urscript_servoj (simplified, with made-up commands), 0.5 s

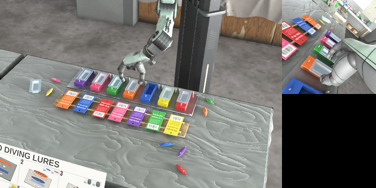R joints -60 -14 113 -39 -104 94, 331 169 66, 3 -2 -100, 75 -66 3, 60, tips 20 16 149, 31 95 150, 8 96 150, -13 49 79. Torso joints 785. Base. Camera 875 1496 1113, -32 -72 -62, -92 39 2
servoj([-1.0444, -0.2511, 1.9765, -0.6862, -1.8135, 1.6322])
rq_move(122)
set_thumb([0.020, 0.016, 0.149])
set_index([0.031, 0.095, 0.150])
set_middle([0.008, 0.096, 0.150])
set_ring([-0.013, 0.049, 0.079])
set_torso([0.785])
set_base([0.000, 0.000, 0.0000])

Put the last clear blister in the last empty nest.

servoj([-0.7226, -0.2117, 1.9779, -0.6591, -1.5926, 1.2913])
set_ring([-0.013, 0.049, 0.080])
set_base([0.000, 0.000, -0.0001])
